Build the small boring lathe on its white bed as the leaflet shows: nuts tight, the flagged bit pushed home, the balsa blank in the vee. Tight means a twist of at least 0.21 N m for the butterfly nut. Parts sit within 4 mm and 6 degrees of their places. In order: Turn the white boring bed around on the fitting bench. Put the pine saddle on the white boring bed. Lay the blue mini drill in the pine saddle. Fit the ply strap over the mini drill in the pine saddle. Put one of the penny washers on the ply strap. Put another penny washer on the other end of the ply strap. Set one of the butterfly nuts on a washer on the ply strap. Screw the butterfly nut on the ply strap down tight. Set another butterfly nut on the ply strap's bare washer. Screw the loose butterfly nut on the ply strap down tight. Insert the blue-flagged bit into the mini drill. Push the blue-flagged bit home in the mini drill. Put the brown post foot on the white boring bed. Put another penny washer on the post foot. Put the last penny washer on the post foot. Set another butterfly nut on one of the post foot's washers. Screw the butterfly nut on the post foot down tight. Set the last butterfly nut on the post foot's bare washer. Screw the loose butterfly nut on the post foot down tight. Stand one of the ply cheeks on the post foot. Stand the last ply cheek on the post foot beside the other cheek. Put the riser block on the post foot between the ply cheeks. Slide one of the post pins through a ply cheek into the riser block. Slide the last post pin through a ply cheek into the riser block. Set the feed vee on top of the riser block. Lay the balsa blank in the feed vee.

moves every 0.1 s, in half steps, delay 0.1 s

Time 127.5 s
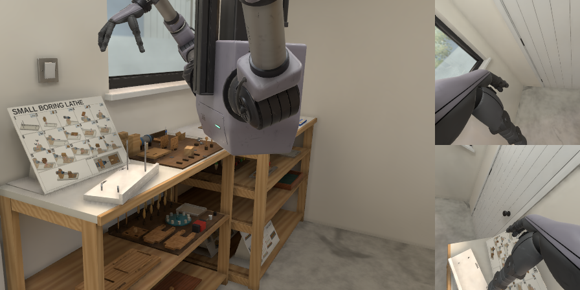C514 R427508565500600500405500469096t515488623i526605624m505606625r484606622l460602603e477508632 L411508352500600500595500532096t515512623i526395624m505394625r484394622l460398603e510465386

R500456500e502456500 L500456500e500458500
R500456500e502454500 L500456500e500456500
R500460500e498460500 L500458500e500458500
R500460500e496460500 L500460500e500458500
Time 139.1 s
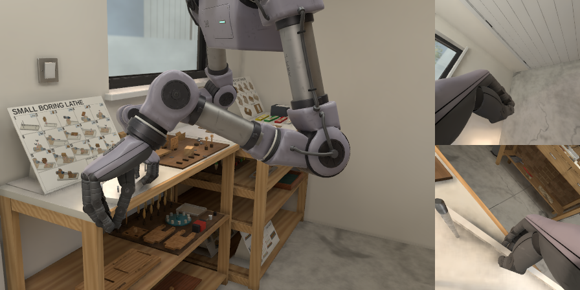C514 R440618576471596505594529483017t515530624i522561626m505563625r488563622l468564610e504543590 L462572395508599485596496526000t515459624i521449626m505450625r489449622l471448609e552551436

Rt500504500i499493499m500495500r500495500l501494500
Rt500504500i500498499m500495500r500494500l501494500
Rt500499500m500494500r500494500l501494500 Li500502499
Rt500504499i500495499m500498499r501494500l501494500
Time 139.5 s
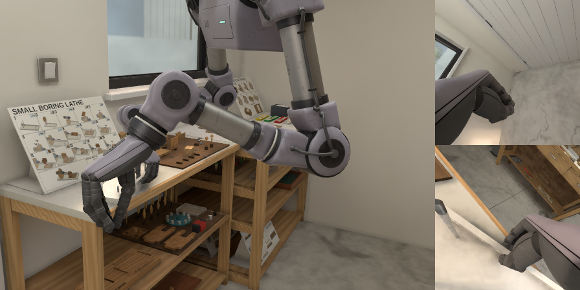C514 R440618576471596505594529483011t515532625i521558626m505558626r488557622l470557610e504543590 L462572395508599485596496526000t515459624i521449626m505450625r489449622l471448609e552551436

Rt502520493i499487496m500495497r500497499
Rt504534485i498481492m500492495r500495498
Rt505538481i498478490m500490495r501493497
hold
Rt505537481i498478490m500490495l500499499
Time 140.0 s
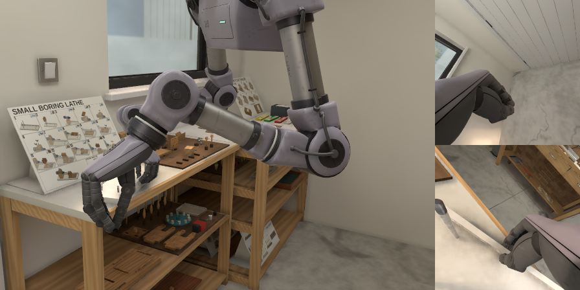C514 R440618576472596505594529483007t515534624i521556626m505557625r489555622l471552610e504543590 L462572395508599485596496526000t515459624i521449626m505450625r489449622l471448609e552551436

hold
hold
R498490500501502508500
R500482500503502514500
R502476502503500516500
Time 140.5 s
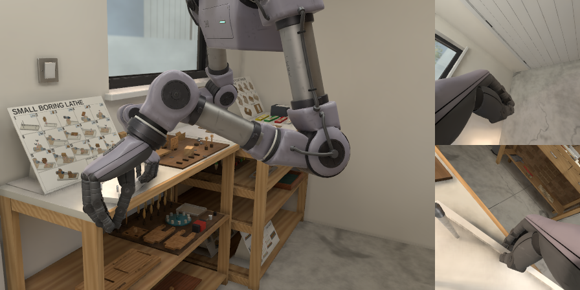C514 R440617576469595505593531483008t515534624i521556626m505557625r489555622l471551609e505543591 L462572395508599485596496526000t515459624i521449626m505450625r489449622l471448609e552551436

R502476500503500514500
R500482500503500510500
R500486498500500506500
Lt501496499i500503499
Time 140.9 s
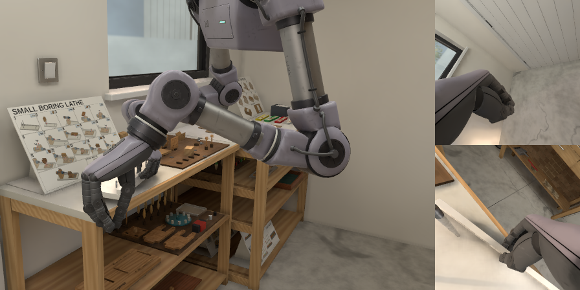C514 R440614576463593507591538483008t515534624i521556626m505557625r489554622l471551609e509540593 L462572395508599485596496526000t515459624i521449626m505450625r489449622l471448609e552551436

R500494502500500504500
hold
Li500502499
R500496500500502504500
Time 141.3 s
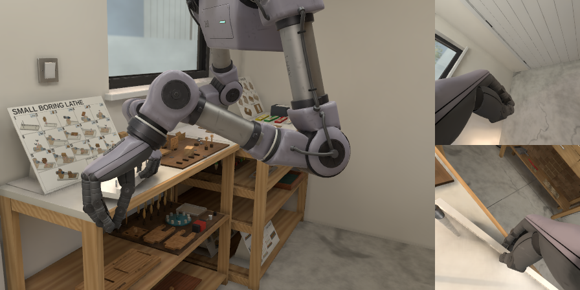C514 R440613576462592507591538483008t515534624i521556626m505557625r489554622l471551609e509540594 L462572395508599485596496526000t515459624i521449626m505450625r489449622l471448609e552551436

R499496492498512502500
R499496482496522500500
R496496476496532500500 Lt500497499
R498498476498536502500
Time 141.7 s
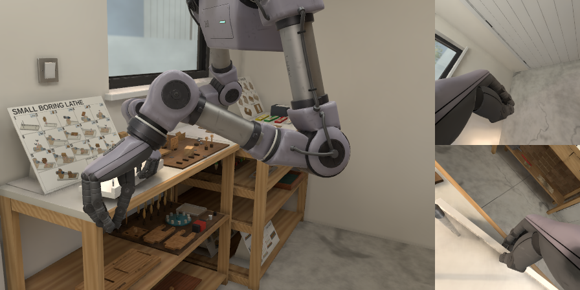C514 R440613573464593509589537473008t515534624i521556626m505557625r489554622l471551609e509540593 L462572395508599485596496526000t515459624i521448625m505450625r489449622l471448609e552551436

R502498474500540502500
R504496472500540502500
R506496472500538504500 Li500503499
R510496469500538504500 Lt501496499
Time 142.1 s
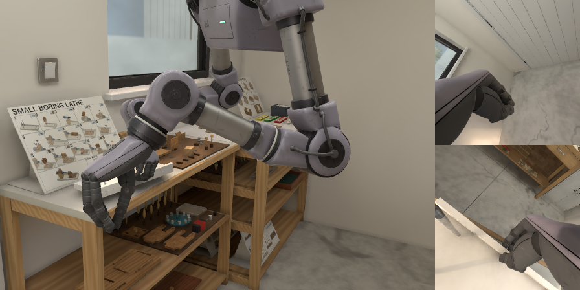C514 R441613569468593518579536451008t515534624i521556626m505557625r489554622l471551609e509542590 L462572395508599485596496526000t514459624i521449625m505450625r489449622l471448609e552551436

R514496469500538502500
R512496469500538502500
R510496473502538502500
R508496473502540502500
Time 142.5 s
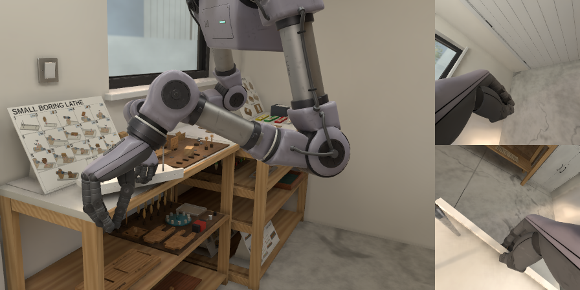C514 R443613563474593525563536431008t515534624i521556626m505557625r489554622l471551609e513544585 L462572395508599485596496526000t515459624i521448625m505450625r489449622l471448609e552551436

R502496476502538504500 Lt500497499
R499494478502538504500
R493496482502538502500
R489496487502538502500 Lt501497499
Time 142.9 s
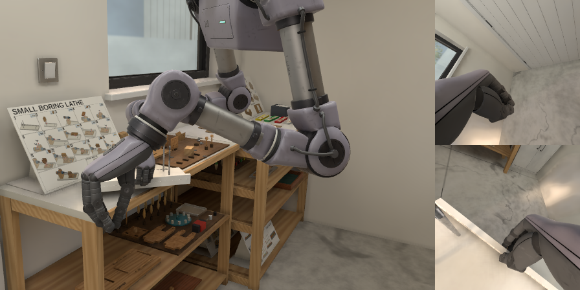C514 R444613557483593533538537415008t515534624i521556626m505557625r489554622l471551609e516545580 L462572395508599485596496526000t514459624i521449625m505450625r489449622l471448609e552551436

R485496489502538502500
R485496489502538502500
R482496493502538502500t506538481i498477489m500491496r500493497
R480496495502538502500
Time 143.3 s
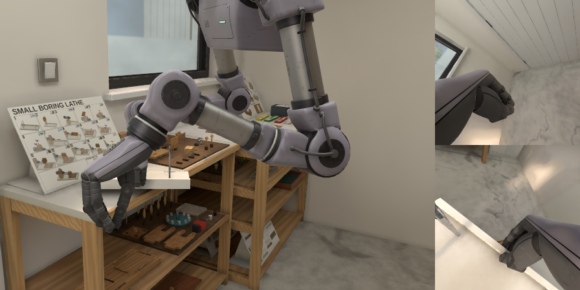C514 R442613555493593536512537408008t515534624i521556626m505557625r489554622l471551609e516546578 L462572395508599485596496526000t515459624i521449625m505450625r489449622l471448609e552551436

R478494497502538502500
R478494499502538500500
R476496502502538500500
R476496504504538500500
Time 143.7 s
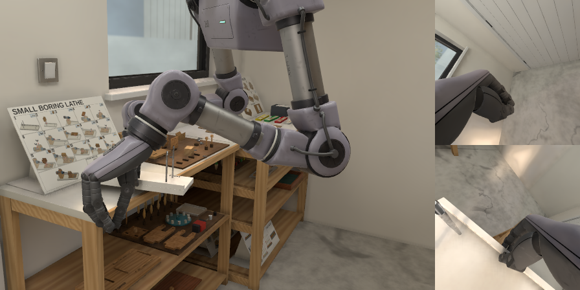C514 R438613555503593536486536408008t516534624i521556626m505556625r489553622l471551609e513546578 L462572395508599485596496526000t515459624i521449625m505450625r489449622l471448609e552551436

R476496506504538502500
R476496506502538502500
R477496510502538500500
R477496510502540500500
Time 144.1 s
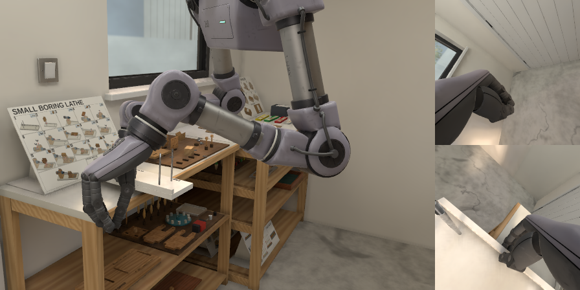C514 R433613556513593534460536415008t516533624i521556626m505556625r489553622l471551609e511547579 L462572395508599485596496526000t515459624i521449625m505450625r489449622l471448609e552551436

R479496511504538500500
R481496511504538500500
R481496513502538500500
R483496515502538500500
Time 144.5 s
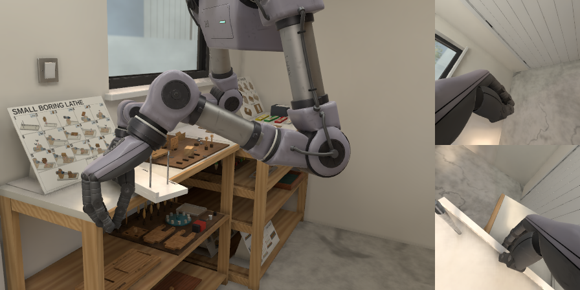C514 R429613558522593529438536430008t516533624i521556626m505556625r489553622l471551609e509547581 L462572395508599485596496526000t515459624i521449625m505450625r489449622l471448609e552551436

R483496519502540500500
R483496517502538498500
R481496519502538498500
R479494521502538500500
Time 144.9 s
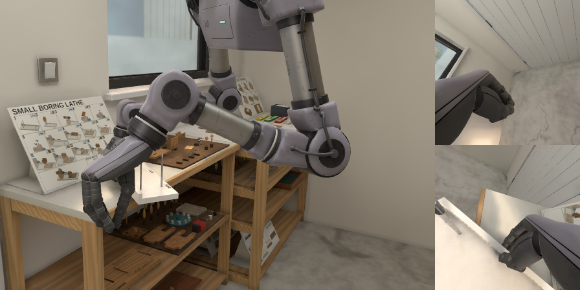C514 R427613561528593522423536448008t516533624i521556626m505556625r489553622l471551609e508546583 L462572395508599485596496526000t515459624i521449625m505450625r489449622l471448609e552551436

R478496525502538500500t504538480
R476496528502538498500
R474496528502538498500
R472494532502538498500
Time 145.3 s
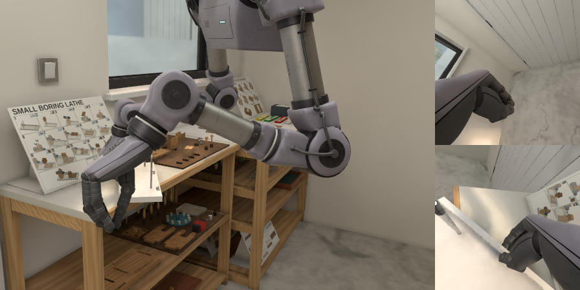C514 R422613566533594512410535474008t516533624i521556626m505556625r489553622l471551609e505545586 L462572395508599485596496526000t515459624i521449625m505450625r489449622l471448609e552551436

R472496534502538498500
R468496536502538498500
R470496536502540498500
R474494536502540498500
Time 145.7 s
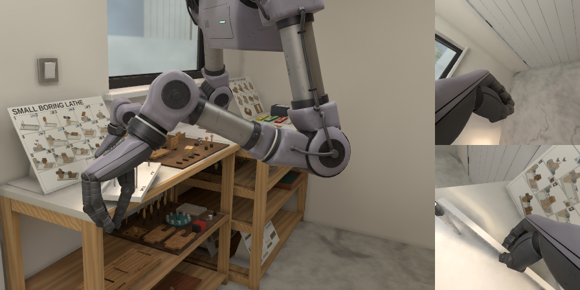C514 R416613573535594502406535500008t516533624i521556626m505556625r489553622l471551609e500544590 L462572395508599485596496526000t515459624i521449625m505450625r489449622l471448609e552551436

R484496533500538498500
R492498529500536498500
R498504524500536498500
R501510520500532498500
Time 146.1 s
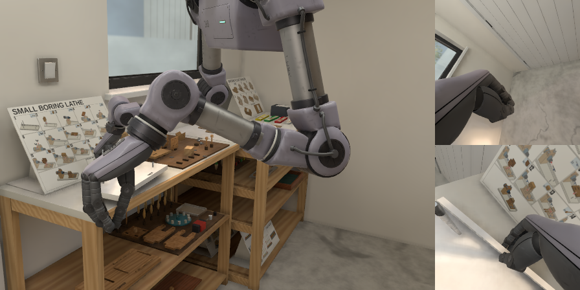C514 R413614579534594492410535526008t516533624i521556626m505556625r489553622l471551609e497542593 L462572395508599485596496526000t515459624i521449625m505450625r489449622l471448609e552551436

R501518512500520498500
R500524504
R500516498
hold
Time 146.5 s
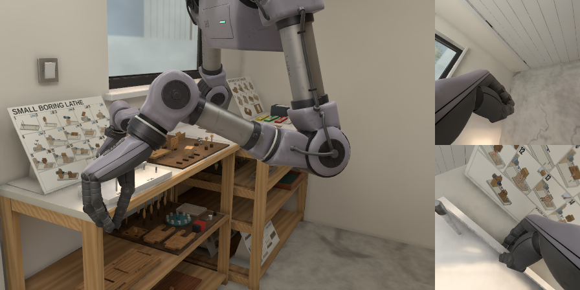C514 R413618581533594488414535537008t516533624i521556626m505556625r489553621l471551609e497543592 L462572395508599485596496526000t515459624i521449625m505450625r489449622l471448609e552551436

Rt504538481m500493497r500495498
hold
R500496500502500502500
hold
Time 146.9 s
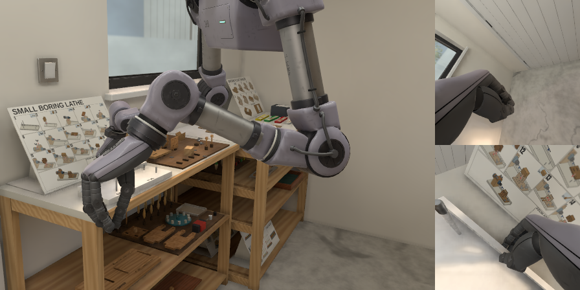C514 R413618581532594488414534537008t515533624i521556626m505556625r489553622l471551609e497543591 L462573396508599485596496526000t515459624i521449625m505450625r489449622l471448609e552551436

hold
hold
R498496500502500502500
hold
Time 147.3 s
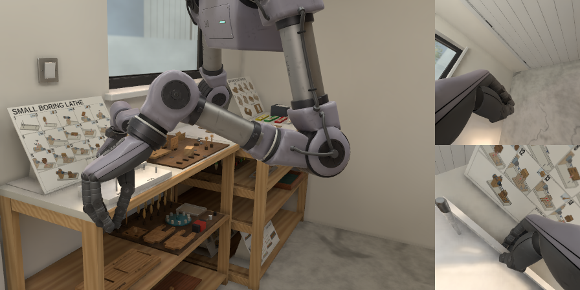C514 R413618581531594489413533538008t515533624i521556626m505556625r489553622l471551609e498543591 L462572395508599485596496526000t515459624i521449625m505450625r489449622l471448609e552551436

hold
hold
Rt504537482i498478490
R500500500498500496500t502519494i499489496m500497499r500497499
Rt500499500i500499500m500500501r500501500
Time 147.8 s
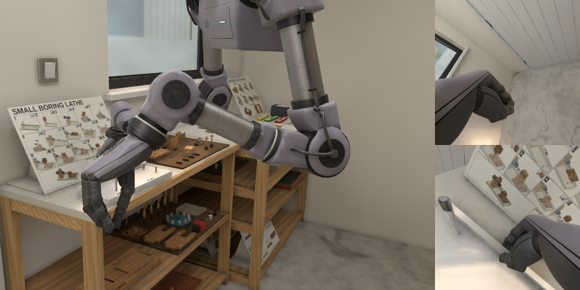C514 R413618581530595490413531538008t515534624i521556626m505556625r489553622l471551609e499544590 L462572395508599485596496526000t515459624i521449625m505450625r489449622l471448609e552551436

Ri500501500m500501500l500501500
Rr500501500
Rt500500499i500501499m500501499r500501500l500502500
Ri500501500m500502500r500502500l499502500
Rt500496500i501505500m500506500r499506500l499506500
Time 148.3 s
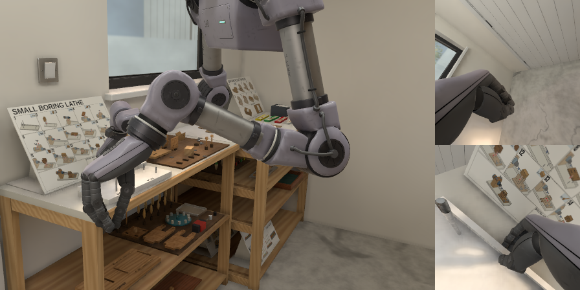C514 R413618581531594489413533538012t515531624i521559626m505558625r489555622l471553609e498544591 L462573395508599485596496526000t515459624i521449625m505450625r489449622l471448609e552551436

Rt500493500i501510499m500508500r499511500l497513500
Ri501510499m500509500r499511500
Rt500497500i501506500r499508500l498508501
Rl499506500
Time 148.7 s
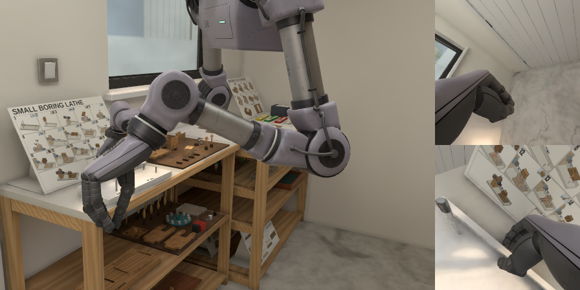C514 R413618580531594489413533538028t515525624i522568625m505567625r488566622l468565609e498544591 L462573395508599485596496526000t515459624i521449625m505450625r489449622l471448609e552551436

Ri500499500
R500492502496500496500
R500480502495500492500l500501500
R500466502t500501500
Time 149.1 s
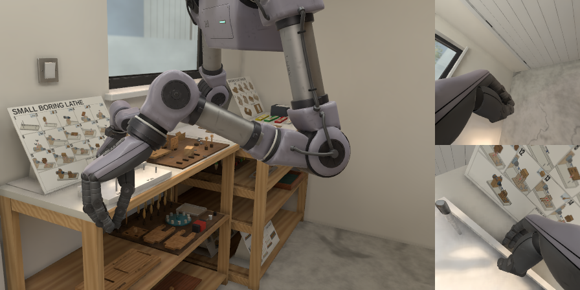C514 R413617581533594488414535537029t515525624i522568625m505569625r487569622l467569609e498543592 L462572395508599485596496526000t515459624i521449625m505450625r489449622l471448609e552551436

R500460498498500498500
R502468500
hold
hold
